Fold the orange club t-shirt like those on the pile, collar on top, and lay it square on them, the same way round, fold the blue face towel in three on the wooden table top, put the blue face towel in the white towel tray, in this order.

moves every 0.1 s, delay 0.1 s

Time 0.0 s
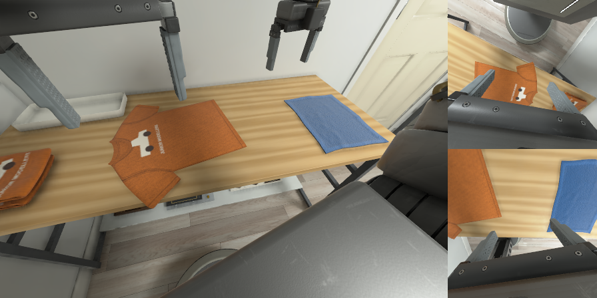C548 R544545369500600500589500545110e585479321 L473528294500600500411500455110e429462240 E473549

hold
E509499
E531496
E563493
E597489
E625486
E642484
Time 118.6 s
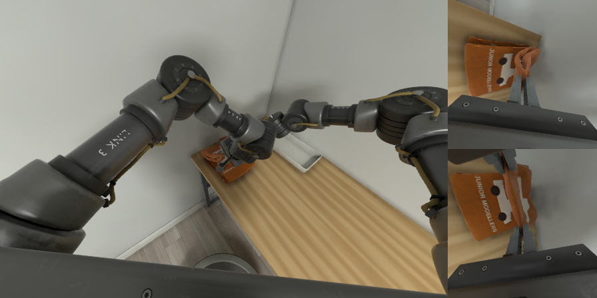C549 R521639381450578537448439559006e601555321 L501639362470578555448439559007e478544328 E505550

R508513490498500498500 L509513489
R508513490498500498500 L508512491498500498500
R509514490498500498500 L508513490497500498500
R508514491498500498500 L508514491497500498500
R508514491497500498500 L508514491498500498500e506508497
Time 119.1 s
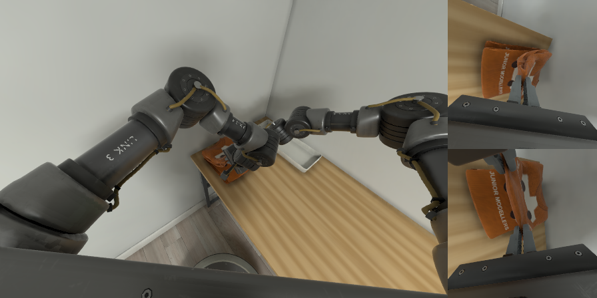C549 R525645376453581535446442561006e603557320 L505645357473581552446442561007e480549328 E505550

R507514491497500497500 L507514491498500497500
R508514491497500497500 L507514491497500497500
R507515491 L506515491497500498500
R507515492498500498500 L506516492497500498500
R507516492497500498500 L507516492498500498500
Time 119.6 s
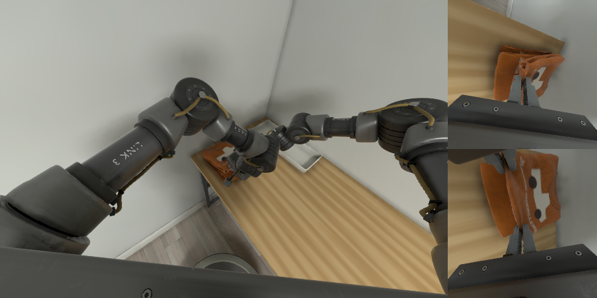C549 R530653371456584531444447564006e604560319 L509653353476584548444447564007e482554327 E505550

R506515493497500497500 L507516492498500497500
R506514493e497503501 L506514493498500498500e498516500
R505513494498500498500e497503501 L504512494498500498500e495517501
R504510495 L503510495498500499500
R503507497498500499500 L503507497
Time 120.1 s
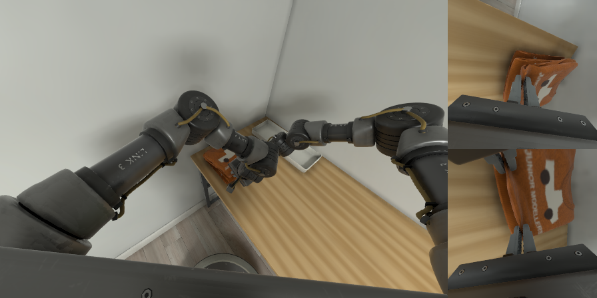C549 R533660368459587528442452565006e603563319 L512660349479587545442452566007e482561326 E505550

R502504498499500499500 L502504498499500499500
hold
hold
hold
hold
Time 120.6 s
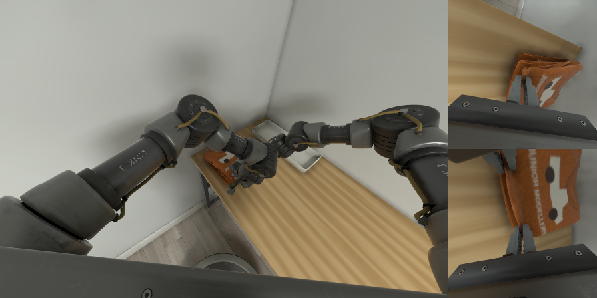C549 R533662367460588527441453566006e603564319 L513662349480587544441453566008e482563326 E505550

R501500500500500500526 L500500500501500501524
R501500499501500501500
L501500499
R501499498 L501499499
R501497498 L503498497
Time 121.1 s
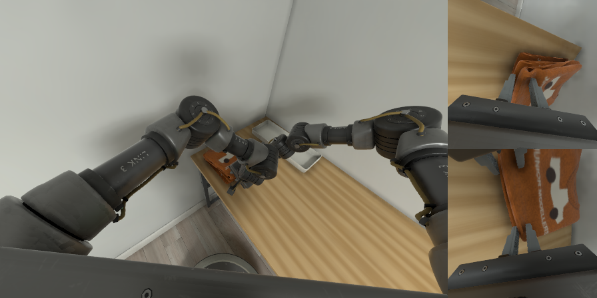C549 R534662367459587528442452566023e604564319 L513662349479587545442452566032e482563326 E505550

R504496495 L504497495
R506495492 L507495492
R509494490499500499500 L509494489
R510493489 L510492488499500499500
R510491488498500498500 L510492488498500498500
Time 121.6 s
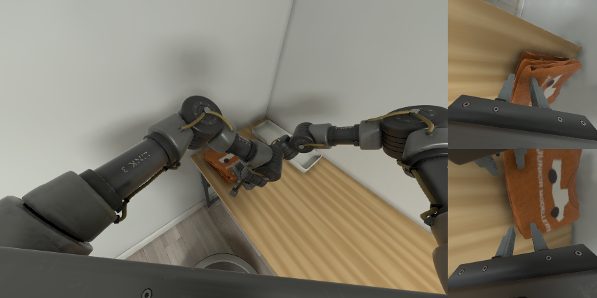C549 R536660364460587527442452566032e607563317 L515660346479587545442452566032e485562324 E505550

R510491487498500498500 L510491489498500498500
R510490488497500498500 L510490488497500498500
R510491487497500498500 L511489488497500498500
R510489488497499497500 L510490488497500497500
R510489488497499497500 L510490488497500497500
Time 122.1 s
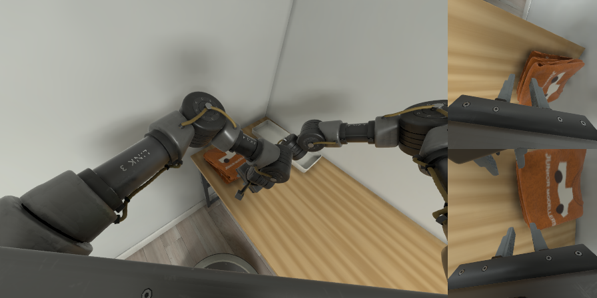C549 R541656358462589524440457568032e612558315 L520656340482589541440457568032e486559324 E505550

R509489489497500497500 L509489488497500497500
R509488489497500497500 L510488489497500498500
R509488489497500498500e504484498 L509488489497500498500e503496499
R510487489497500498500e505483497 L509487489497500498500e503490499
R509487490497500497500 L509487489497500497500e501488500
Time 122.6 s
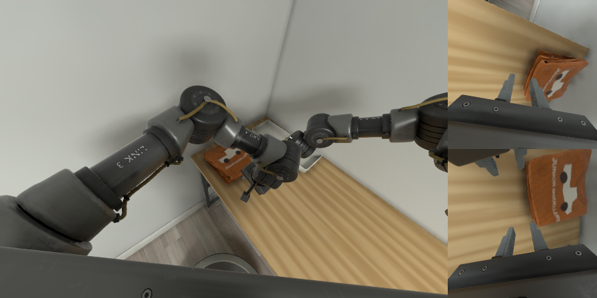C549 R546650352467592520438463569032e615551314 L526650334486592537439463570032e487556324 E505550

R507488491497500497500 L508488490498500497500
R506489492497500498500 L507489492498500498500
R505492494 L505492494498500499500
R504493496499500499500 L504494496498500499500
L502497498
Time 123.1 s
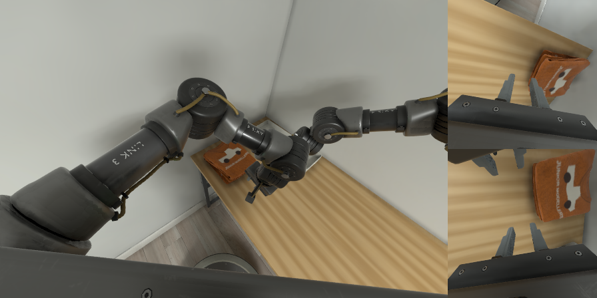C549 R550645348470594516437468571032e617545313 L529645330489594533437468571032e487552324 E505550

hold
hold
hold
hold
B500500499
B500500496
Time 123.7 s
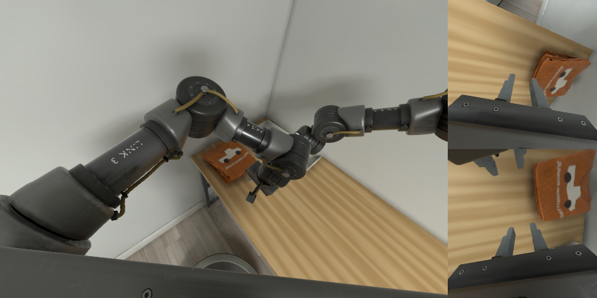C549 R550644347471594515437469571032e617544312 L530644329490594532437469571032e487551324 E505550

B500500491
B500500485
B500500480
B500500476
R501500499 L501499499 B500500472
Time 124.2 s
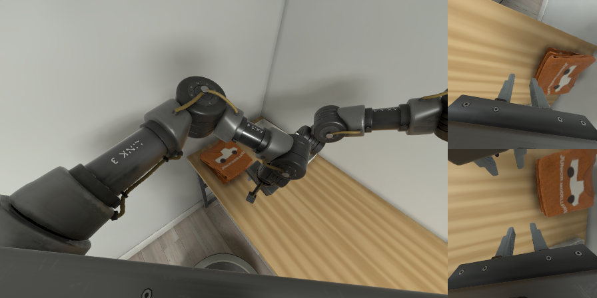C549 R550644347471594515437469571032e617544312 L530644329490594532437469571032e487551324 E505550

B500500466
B500500462
B500500457
B500500453
B500500449
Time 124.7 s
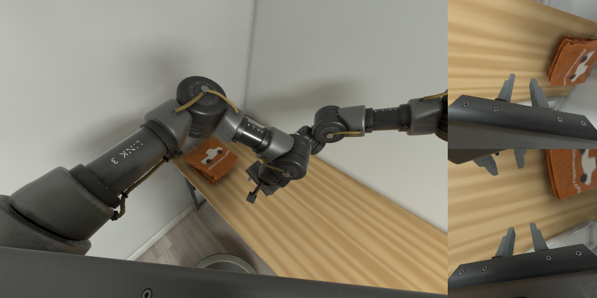C549 R551644347471594515437469571032e617544312 L530644329490594532437469571032e487551324 E505550

B501500445
R501499499 B501500442
B500500437
L501500500 B500500433
B500500430
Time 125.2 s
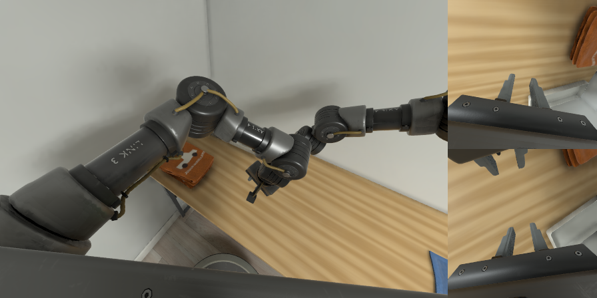C549 R551644347471594515437469571032e618544312 L530644329490594532437469571032e487551323 E505550

B500500427
B500500424
B501500422
B501500419
B500500418
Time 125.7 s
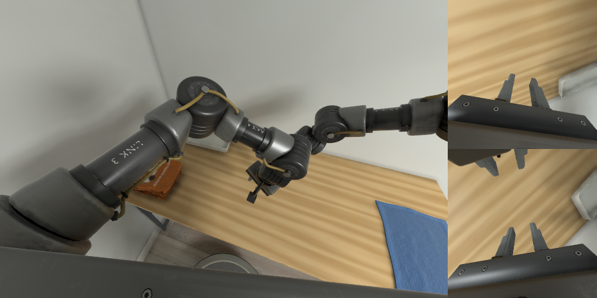C549 R551644347471594515437469571032e618544312 L530644329490594532437469571032e487551324 E505550

B500500416
B500500414
B501500413
R500500500 B500500412
R500500500 B500500409
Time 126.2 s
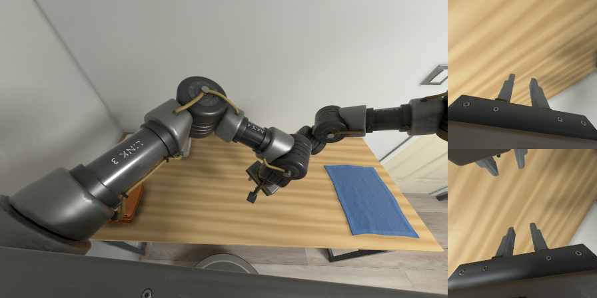C549 R551644347470594515437469571032e618544312 L530644329490594532437469571032e487551324 E505550

L500500499 B500500409
B501500408
B501500410
B500500409
B500500411
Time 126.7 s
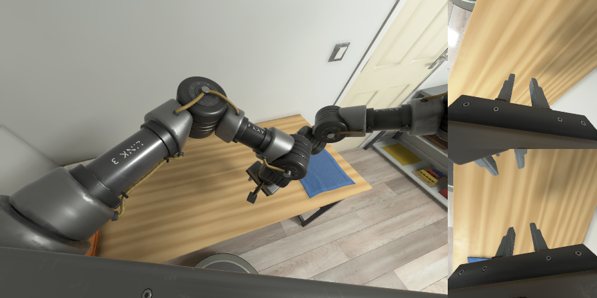C549 R551644347470594515437469571032e618544312 L530644329490594532437469571032e487551324 E505550

B500500411
B500500412
B500501413
B501501415
B501501416
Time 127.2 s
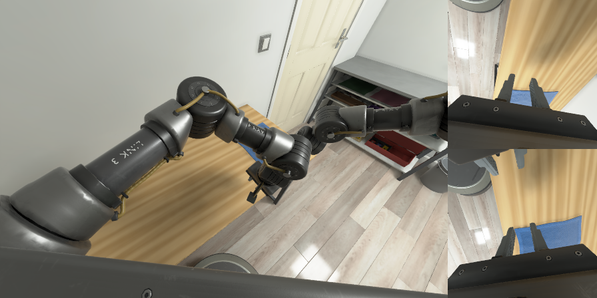C549 R551644347470594515437469571032e617544312 L530644329490594532437469571032e487551324 E505550

B500501419
B500501420
B500501424
B501501428
B500501429
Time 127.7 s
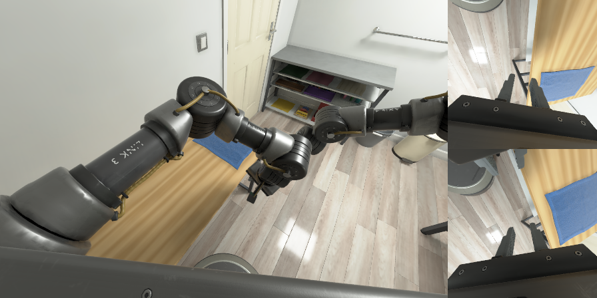C549 R551644347470594515437469571032e617544312 L530644329490594532437469571032e487551324 E505550

B500501433
R499500500 B500501436
B501501441
L499500500 B501501444
B501501448
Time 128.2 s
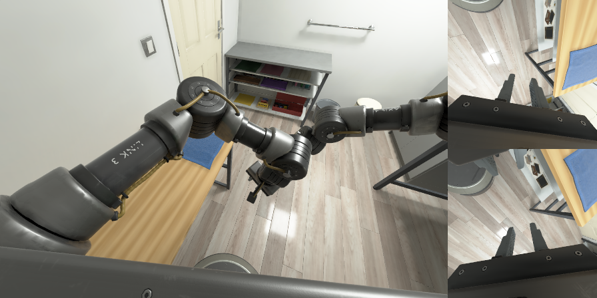C549 R551644347470594515437469571032e617544312 L530644329490594532437469571032e487551324 E505550

B501501451
L499499500 B500501456
B500501460
B500501466
B501501471
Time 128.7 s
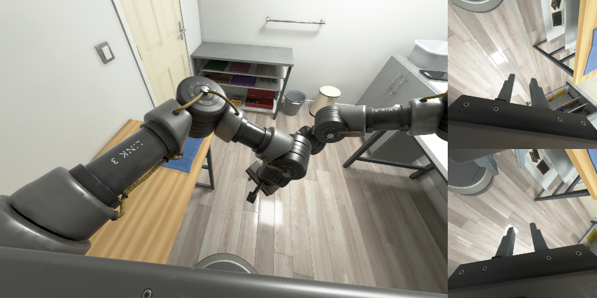C549 R551644347470594515437469571032e617544312 L530644329490594532437469571032e487551324 E505550

R498500501 B501501475
B501501479
B500501484
L499500500 B500501489
B500501494
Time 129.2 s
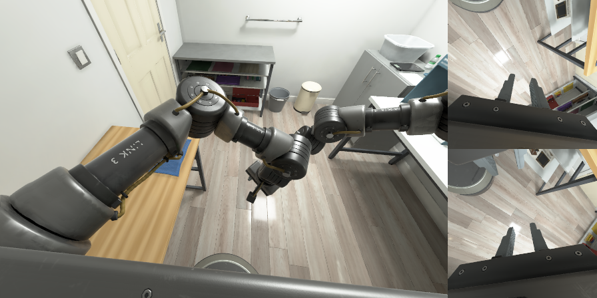C549 R550644347471594515437469571032e617544312 L530644329490594532437469571032e487551324 E505550

B503501501
B511501510
B522501519
B534501524
R498502504 B544502530
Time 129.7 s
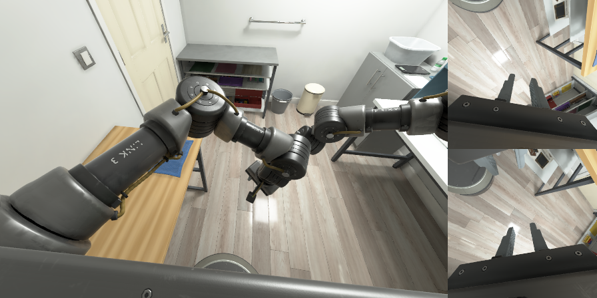C549 R550643348470594516437468571032e617544314 L530643330490594533437469571032e486551326 E505550

B553502539
L499501501 B560502545
B565502550
R498501502 B567503555
B568503557
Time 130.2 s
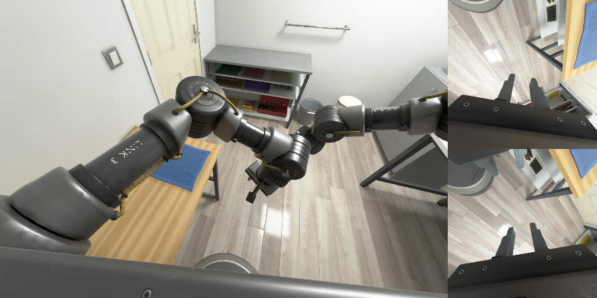C549 R550644347470594515437469571032e617544313 L529644329490594532437469571032e486551324 E505550

B565502555
B562502552
B557502550
B549501543
B539500534
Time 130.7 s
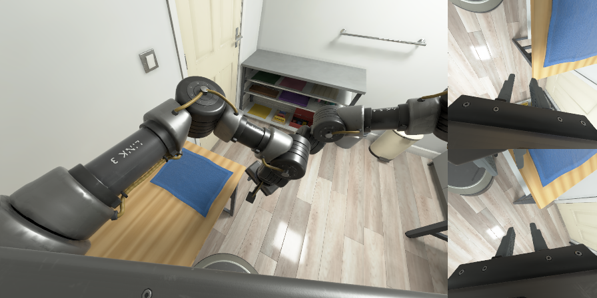C549 R550644347470594515437469571032e617544312 L529644329490594532437469571032e486551324 E505550

B529500526
R501498497 B517500517
R502497496 L501498496
L501498497
hold
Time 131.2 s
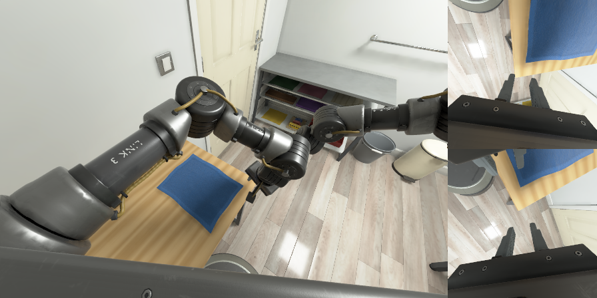C549 R550644347471594515437469571032e617544311 L530644329490594532437470571032e487551323 E505550

hold
hold
hold
hold
hold
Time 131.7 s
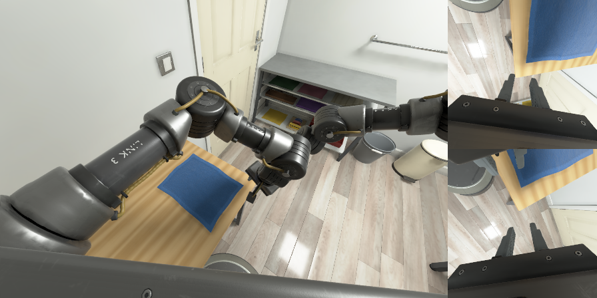C549 R551644347471594515437469571032e617544312 L530644329490594532437469571032e487551323 E505550

hold
hold
hold
R499500500499502499518 L493500502499503500518e493493504
R498500499499505498500 L485500505498505500500e485486509
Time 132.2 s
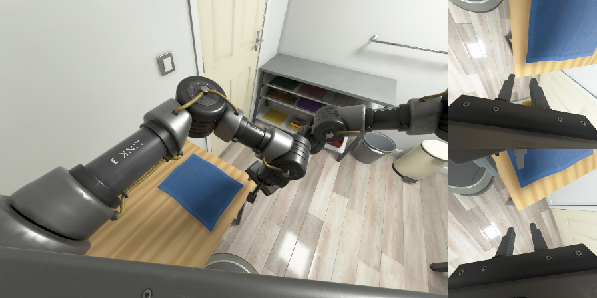C549 R550644347471594515437469571032e617544312 L530644329490594532437469571032e487551324 E505550

R496500499498509497500 L475500508497508500500e475487514
R494500499497511497500 L469500510496511500500e465490518
R493502499496512496500 L464502512495513500500e457494520
R493501498496513496500 L462501514494514501500
R492502497496514495500 L462502513494514501500
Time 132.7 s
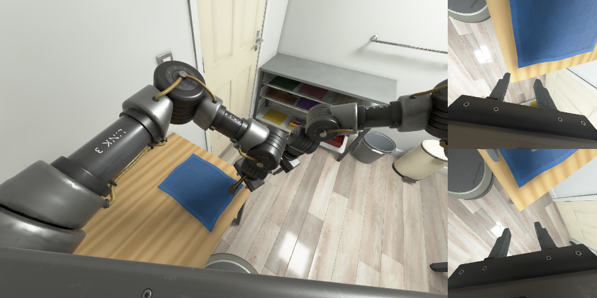C549 R549644347477596515447475581050e612543315 L518644333495596528449473582050e474546331 E505550

R491503496496514495500 L462502512494515501500
R489503496497514495500 L463502512494515500500
R489503496497514495500 L464502512494515500500
R488504495496514496500 L465502512494514500500
R488504494496514496500 L465503511495514501500
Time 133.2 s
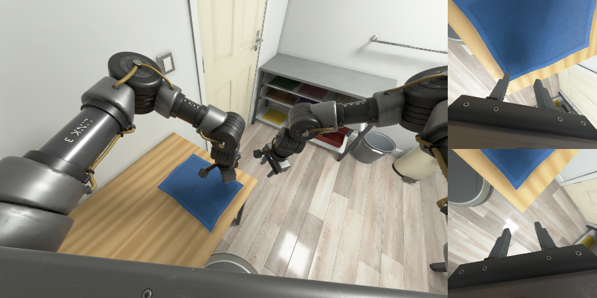C549 R544645345488598513466484593050e602544320 L499645339500598519472482594050e450545337 E505550

R488504494496514496500 L466503511495514501500
R487504495496514495500 L467503511494515500500
R486505494496514495500 L468503511494515500500
R485505493496514495500 L467504511495515500500
R485505493497514497500e475502506 L469504511496514501500
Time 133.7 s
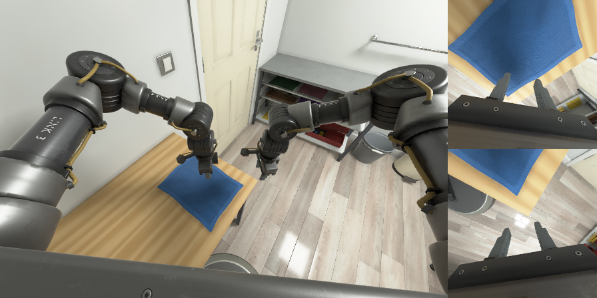C549 R538648343499600508489492599050e589546325 L482647345503600509496491600050e429545338 E505550

R485505494497514498500e479504504 L470504512497514501500
R484507493498514500500e481508503 L472506513498514501500
R483510493499515500500e484513503 L472509515498513501500
R479509493500516501500 L474509520499513501500
R478513491499516501500 L475514520499513501500
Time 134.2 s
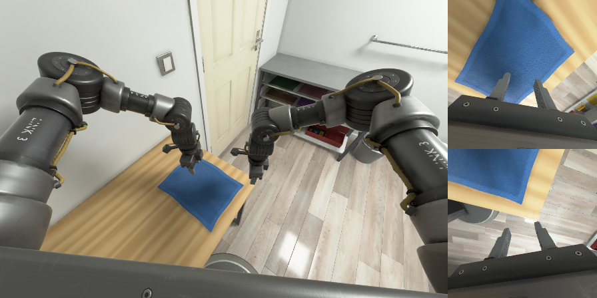C549 R530651339503600503514496599050e579549327 L468650351503600503520496598050e417545336 E505550

R477513491499515501500 L477514523500513501500
R477515490499515501500 L478516524500513501500
R476516490499515502500 L479518525499514501500e498516500
R475516490499515502500 L480518525499514501500e497523500
R476515491500514501500 L483517523499512501500
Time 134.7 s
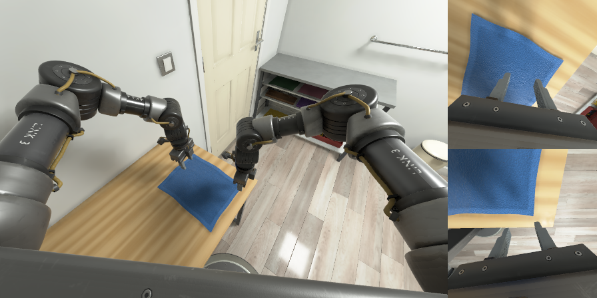C549 R518658335502600501540499592050e570558327 L456657363502600501542498591050e414550336 E505550

R479514491500513501500 L486515521500510501500
R484510493500510501500 L490511517501508501500
R489508494500507501500 L493508511500506501500
R494503497500503500500 L497504506e501507499
R498501499 Le499505499
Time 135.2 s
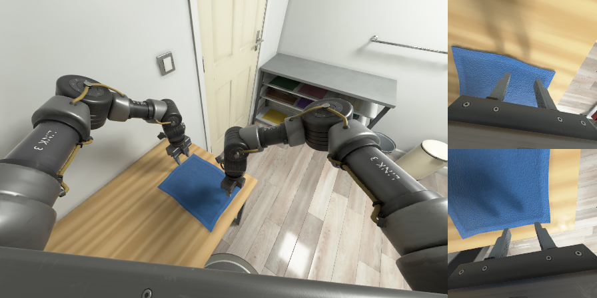C549 R509664331500600500557500582050e562565327 L450664372500600500557500582050e416557336 E505550

L499500500501500500500
R500500500
hold
hold
R500502500 L501502500
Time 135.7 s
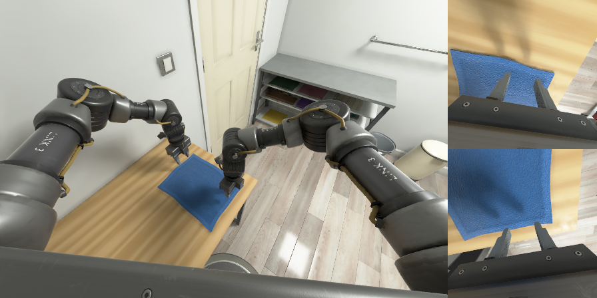C549 R508665330500600500558500582050e561566326 L449665373500600500557500582050e415558336 E505550

R500505500 L500505500
R501508500 L500509501
R501510500 L500510502
R501512500 L500512502
R501513500 L500513501
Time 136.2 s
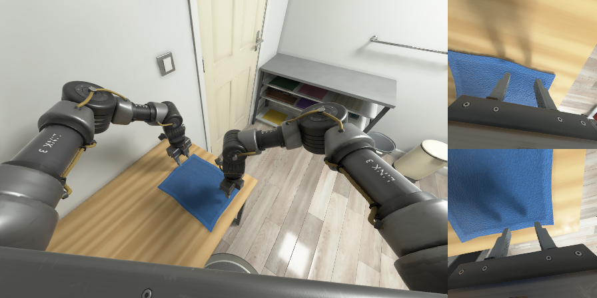C549 R509667331500600500558500582050e561568326 L449667373500600500557500582050e416560336 E505550

R501513500 L500513500
R500512500 L500512500
R500511500 L500512500
R500510500 L500511500
R500508500 L501508500
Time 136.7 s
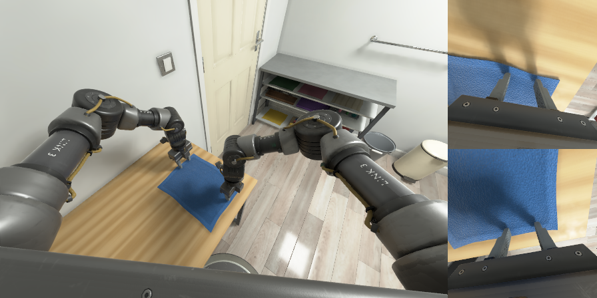C549 R509674331500600500558500582050e561573325 L449674373500600500558500582050e418565336 E505550

R500506500 L500505500
hold
hold
R500502500500500500497 L500503500499500500497
hold
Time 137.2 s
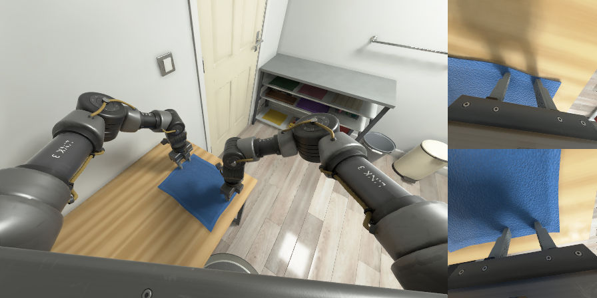C549 R509676331500600500558500582050e560574325 L449676374500600500557500582050e419567336 E505550

L500503500500500500497
hold
R500502500499500500497 L500503499500500500497
Re497497501
R500502500500500500497 L500503500500500500497
